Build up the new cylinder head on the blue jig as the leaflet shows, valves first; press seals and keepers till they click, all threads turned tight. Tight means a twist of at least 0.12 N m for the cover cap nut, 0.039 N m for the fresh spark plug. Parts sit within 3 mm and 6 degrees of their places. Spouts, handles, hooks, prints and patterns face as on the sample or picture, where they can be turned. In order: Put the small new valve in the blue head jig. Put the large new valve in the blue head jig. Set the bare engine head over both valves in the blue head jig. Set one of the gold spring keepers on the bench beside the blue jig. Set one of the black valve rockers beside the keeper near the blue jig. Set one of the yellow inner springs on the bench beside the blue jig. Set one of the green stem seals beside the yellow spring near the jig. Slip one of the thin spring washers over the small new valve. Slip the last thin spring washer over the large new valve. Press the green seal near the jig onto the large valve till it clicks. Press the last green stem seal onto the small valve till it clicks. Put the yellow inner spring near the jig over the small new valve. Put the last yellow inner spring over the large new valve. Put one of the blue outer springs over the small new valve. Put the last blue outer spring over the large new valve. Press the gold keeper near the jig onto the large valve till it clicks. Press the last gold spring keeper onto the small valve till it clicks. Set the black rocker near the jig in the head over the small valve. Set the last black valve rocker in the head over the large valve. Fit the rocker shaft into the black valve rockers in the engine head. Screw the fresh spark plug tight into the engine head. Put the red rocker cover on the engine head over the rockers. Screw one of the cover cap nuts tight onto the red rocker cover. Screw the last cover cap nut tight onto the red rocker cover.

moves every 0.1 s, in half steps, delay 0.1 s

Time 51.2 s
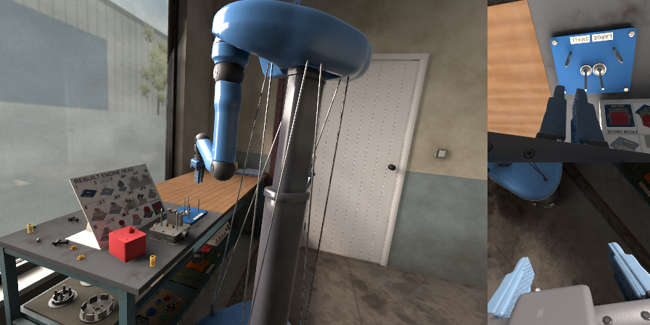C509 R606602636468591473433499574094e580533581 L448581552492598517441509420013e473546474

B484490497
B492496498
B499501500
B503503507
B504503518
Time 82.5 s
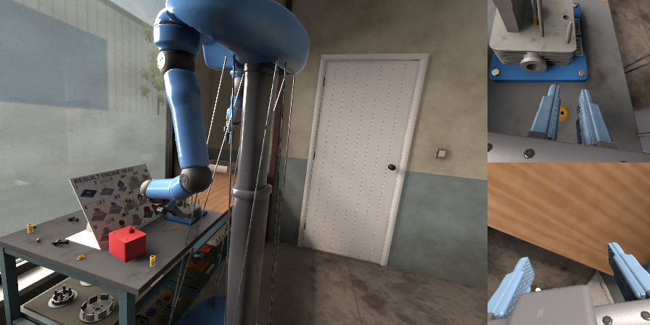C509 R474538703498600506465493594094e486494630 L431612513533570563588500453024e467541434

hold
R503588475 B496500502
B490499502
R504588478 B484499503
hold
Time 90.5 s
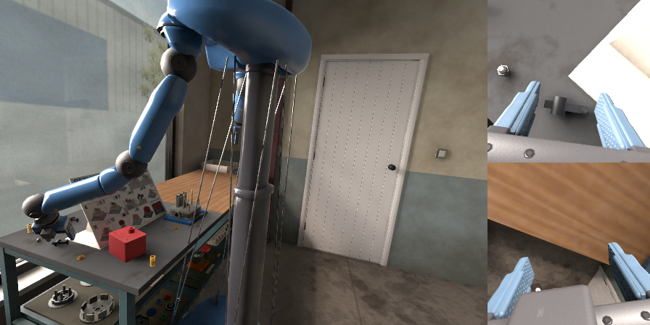C509 R484538705498600506469494595094e493494632 L330624462483580558596500528068e409538450

L501508504
hold
hold
L501500503498500499460
L501500504498500499460
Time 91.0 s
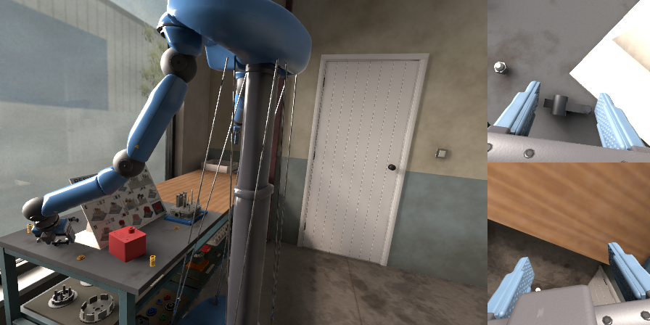C509 R484538705499600506469494595094e493494632 L330626462483580558596501528068e407537449

L501500504500500500460
hold
L501500504500500500460
L503500505499500497490
L503500505499500497490
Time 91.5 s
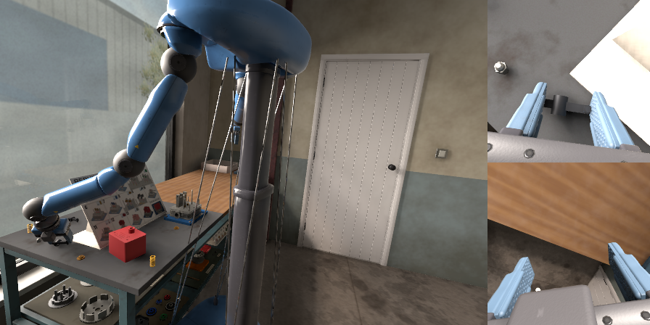C509 R484538705499600506469494595094e493494632 L330626462483580558596501528053e407537449

L501500503500500500490
hold
hold
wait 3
L503484503
L506468500498502499500
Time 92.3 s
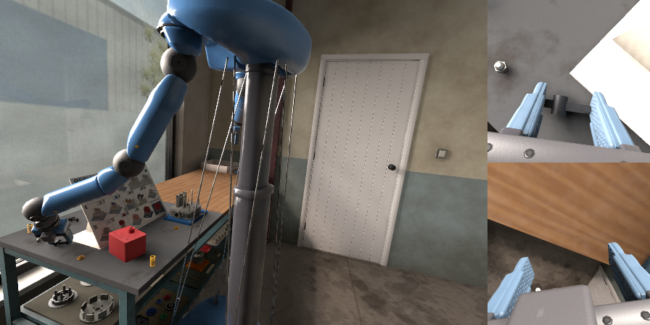C509 R484538705499600506469494595094e493494632 L330626461483580558596500528053e407537449

R502578482 L525458487494506498500
L548454472491510495500
L568454460490514492500
L582458456488518492500
L593460462486518491500
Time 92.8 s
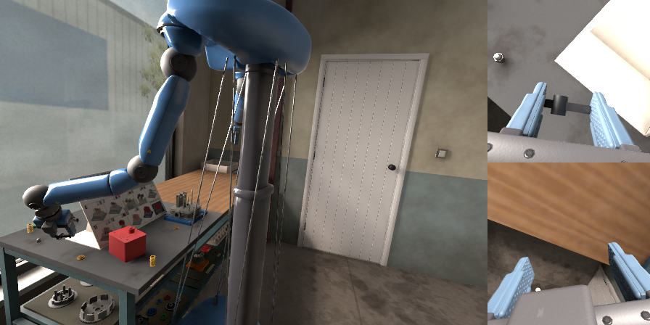C509 R484538705499600506469494595094e493494632 L339614455489583554598499522053e420542451

L596460473487518489500
L597460495487520489500
L597460518487520489500
L590468545487518487500
L580476569489518488500
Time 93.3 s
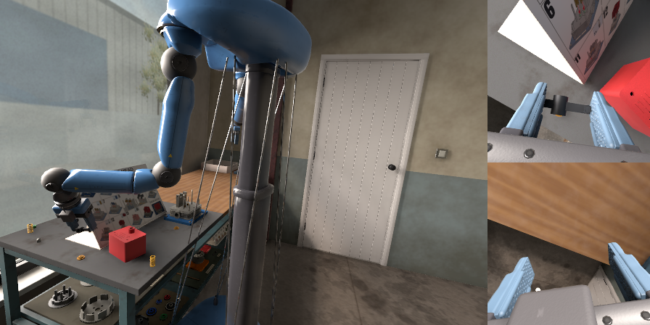C509 R484538705499600506469493595094e493494632 L365602449504590544600493505053e439546456

L570488587489520488500
L559498594491520490500
L551506598492518491500
L551514598492516491500
L552520598494516492500
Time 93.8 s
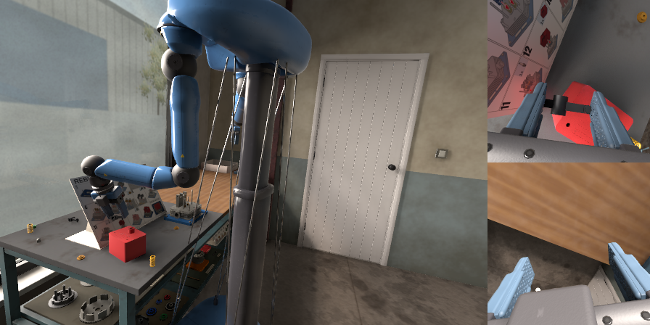C509 R484538705499600506469494595094e493494632 L384599470518593532598484490053e454546458

L555526594498516493500
L564532585503514497500
L572536575507510498500
L581540559512508502500
L590540547518506504500
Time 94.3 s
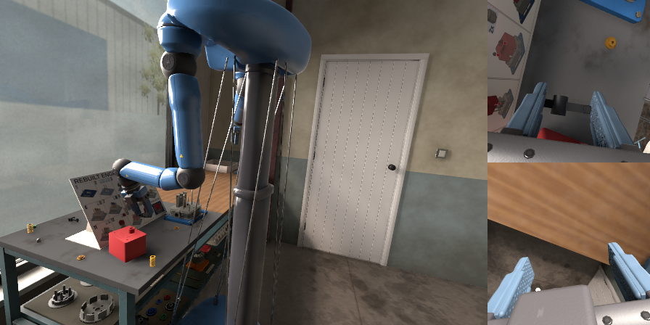C509 R484538705499600506469494595094e493494631 L402606492526592528595480477053e460545452

L597540533523504506500
L596540522525504506500
L594538515525502508500
L588536513523500508500
L576532511519500506500
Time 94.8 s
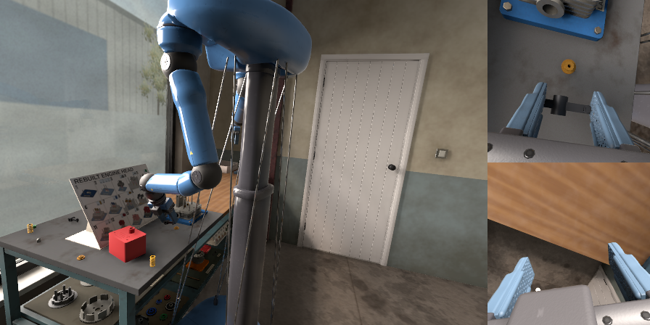C509 R484538705498600506469493595094e493494632 L427615499522586545595491470053e476538437

L564530511515502505500
L547526512510502501500
L532522511504502499500
L521514513
R502578482 L515508513
